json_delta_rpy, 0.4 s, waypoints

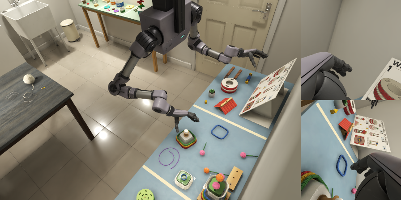R 402 -312 125, 62 -15 -77, 29 96 5, 96, tips 15 -19 119, 26 111 122, 5 114 121, -17 113 118, -41 109 99. L 485 427 191, 86 -3 -51, -16 -96 -22, 96, tips 15 12 123, 26 -105 124, 5 -106 125, -16 -106 122, -40 -102 103. Base. Camera 838 -886 1151, -54 42 -73, 71 70 -13

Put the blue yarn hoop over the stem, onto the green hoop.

{"right": {"position": {"x": 58.5, "y": 71.2, "z": 6.5}, "rotation": {"roll": 0.7, "pitch": -1.0, "yaw": 5.4}, "thumb": {"thumb_x": -0.1, "thumb_y": -0.1, "thumb_z": 0.0}, "index": {"index_x": 0.8, "index_y": 4.1, "index_z": -2.2}, "middle": {"middle_x": 0.0, "middle_y": -0.2, "middle_z": 0.0}, "ring": {"ring_x": -0.3, "ring_y": 0.2, "ring_z": -0.1}, "little": {"little_x": 0.4, "little_y": 0.3, "little_z": 0.2}}, "left": {"position": {"x": 1.0, "y": 1.3, "z": 1.0}, "rotation": {"roll": 0.1, "pitch": 0.0, "yaw": 0.0}}, "base": {"forward": -0.2, "left": -0.2, "turn_left": 0.0}}
